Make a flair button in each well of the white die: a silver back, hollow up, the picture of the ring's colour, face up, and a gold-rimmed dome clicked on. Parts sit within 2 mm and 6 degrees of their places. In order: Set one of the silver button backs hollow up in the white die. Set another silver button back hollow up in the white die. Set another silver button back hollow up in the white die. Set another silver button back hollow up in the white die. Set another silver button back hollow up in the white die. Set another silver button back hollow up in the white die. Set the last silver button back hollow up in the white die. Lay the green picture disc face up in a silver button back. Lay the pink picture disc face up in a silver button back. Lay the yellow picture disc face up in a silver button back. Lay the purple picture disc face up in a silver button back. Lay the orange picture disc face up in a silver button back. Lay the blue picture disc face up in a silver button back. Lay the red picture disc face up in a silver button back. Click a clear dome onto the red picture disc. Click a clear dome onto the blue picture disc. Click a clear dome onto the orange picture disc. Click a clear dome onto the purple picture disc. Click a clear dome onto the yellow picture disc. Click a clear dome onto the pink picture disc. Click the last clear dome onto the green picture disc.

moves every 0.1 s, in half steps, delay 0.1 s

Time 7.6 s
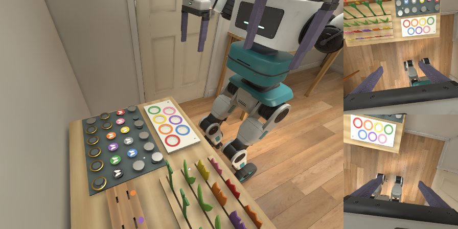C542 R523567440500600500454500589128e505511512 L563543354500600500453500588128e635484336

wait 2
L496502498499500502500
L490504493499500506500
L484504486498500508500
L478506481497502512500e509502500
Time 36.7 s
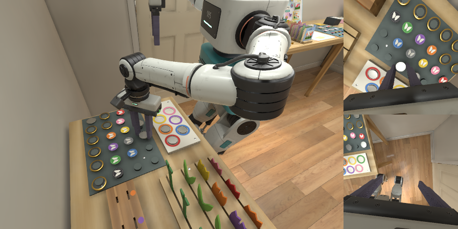C542 R482567458500600500486500599128e490510532 L476616351500600500406500534036e535536306

L536474526
L556482542
L569492550
L576498554
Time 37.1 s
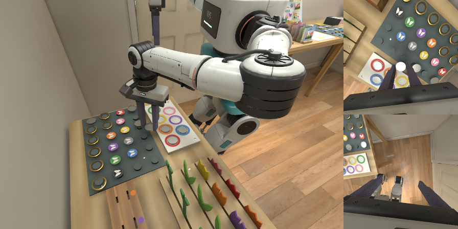C542 R482567458500600500486500599128e490510532 L486611358500600500406500534036e538535304

L576500554
L567502549e497494501
L557504542
L541512530
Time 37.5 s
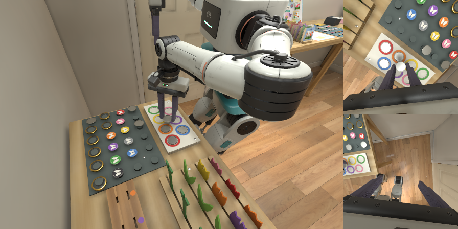C542 R482567458500600500486500599128e490511532 L501611369500600500406500534036e538534304

L525522518
L511524510
L503522504
L500518500
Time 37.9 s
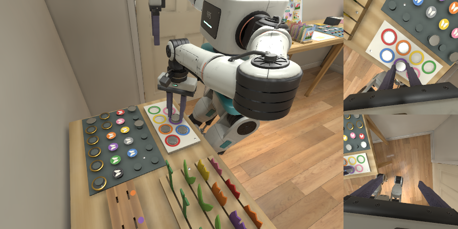C542 R482567458500600500486500599128e490511532 L506615373500600500406500534036e536536305

L499512497
L500506500
L500502500
hold
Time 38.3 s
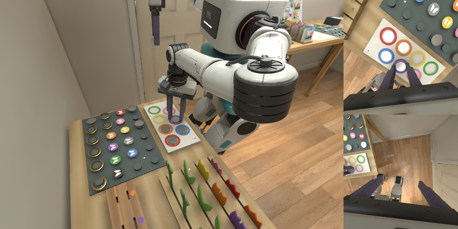C542 R482567458500600500486500599128e490511532 L506618373500600500406500534036e536537305

hold
L500500500500500500510
L500500500500500500509
hold
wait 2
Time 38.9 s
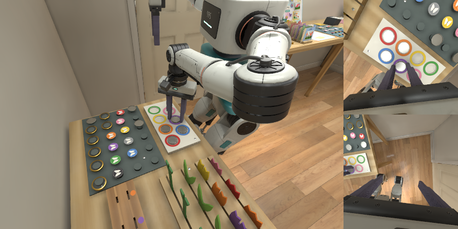C542 R482567458500600500486500599128e490511532 L506618373500600500406500534046e536537305

hold
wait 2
L498488499
L496474500
L479470497
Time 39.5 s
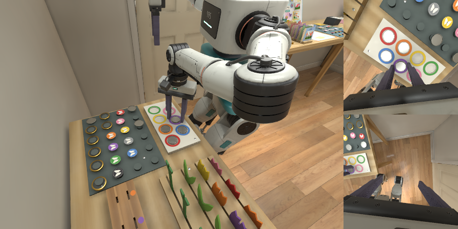C542 R482567458500600500486500599128e490511532 L506616373500600500406500534045e536536305

L455474492
L431484487
L416492485e466488520
L410498484
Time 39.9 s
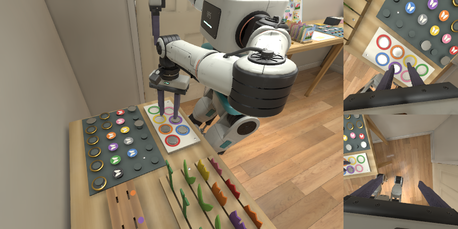C542 R482567458500600500486500599128e490511532 L496611371500600500406500534045e534535306

L407498485
L416500485
L429502487
L451510492
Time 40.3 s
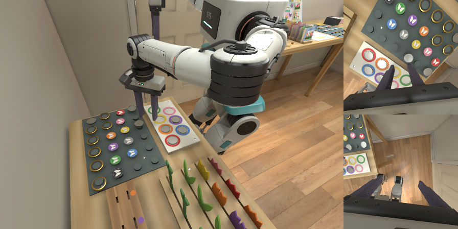C542 R482567458500600500486500599128e490511532 L475611367501600500406501534045e524534312

L471516495
L486514498
L496508498
L500504500
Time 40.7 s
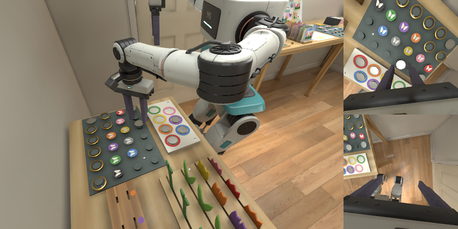C542 R482567458500600500486500599128e490511532 L469613367501600500406501534045e522535314

hold
hold
L500512500
L500522500
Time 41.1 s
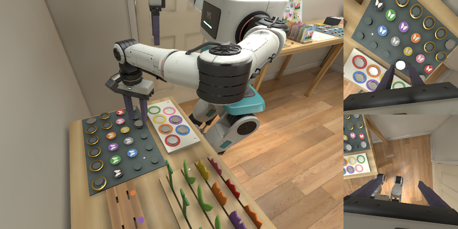C542 R482567458500600500486500599128e490511532 L469614367500600500406500534045e522536314

L503520499
L500510500
L500504500
hold
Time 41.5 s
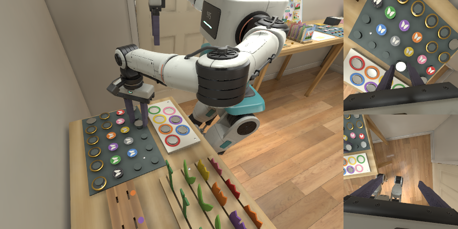C542 R482567458500600500486500599128e490511532 L469617367500600500406500534045e522537314

L500500500500500500487
hold
hold
hold
hold
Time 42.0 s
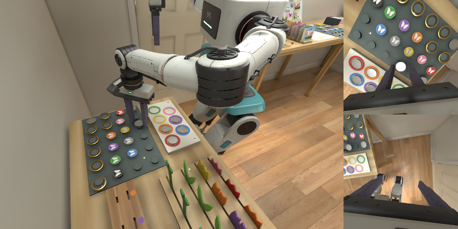C542 R482567458500600500486500599128e490511532 L469618367500600500406500534036e522537314

hold
hold
L500500500500500500495
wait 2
L500488500
L504476502
L517470506
